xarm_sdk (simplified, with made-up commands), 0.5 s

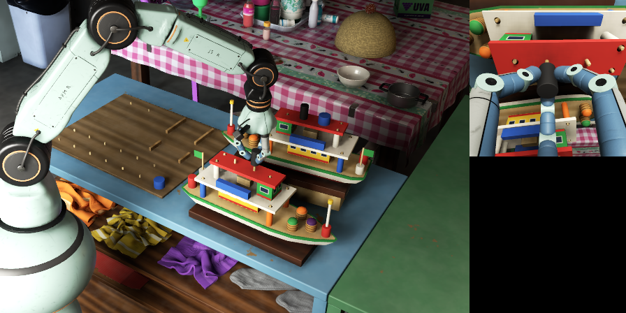R 391 -378 235, 5 3 -100, 49 87 5, 18, tips 0 -17 146, 15 8 146, -15 8 147. Base. Camera -726 -1010 1124, 70 43 -57, 54 -84 3
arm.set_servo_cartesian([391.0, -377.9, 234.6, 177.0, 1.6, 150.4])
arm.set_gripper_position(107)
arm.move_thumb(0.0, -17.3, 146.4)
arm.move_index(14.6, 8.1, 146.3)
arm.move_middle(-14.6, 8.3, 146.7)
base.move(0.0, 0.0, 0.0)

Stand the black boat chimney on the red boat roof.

arm.set_servo_cartesian([390.8, -377.9, 224.1, 177.0, 1.6, 150.3])
arm.set_gripper_position(18)
arm.move_thumb(0.0, -8.8, 142.6)
arm.move_index(4.1, 2.4, 140.9)
arm.move_middle(-4.6, 1.2, 140.7)
base.move(-0.1, 0.0, 0.0)
